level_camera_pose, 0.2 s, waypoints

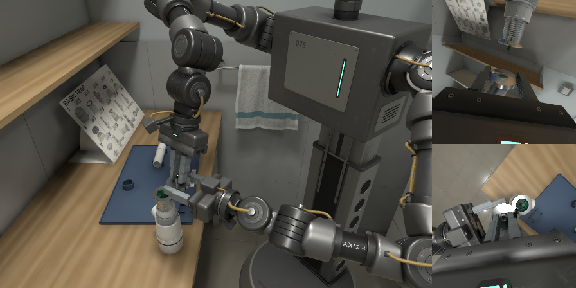R -96 456 574, -16 97 -20, -77 0 64, 17. L -100 479 574, -85 0 53, -53 0 -85, 55. Base. Camera 729, -1 54 84, 100 2 0
R476614394484597480423500564017 L475620394415500553447500415055 B500500500

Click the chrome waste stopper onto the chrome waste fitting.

R476614393484597480423500564032 L475620393415500553447500415045
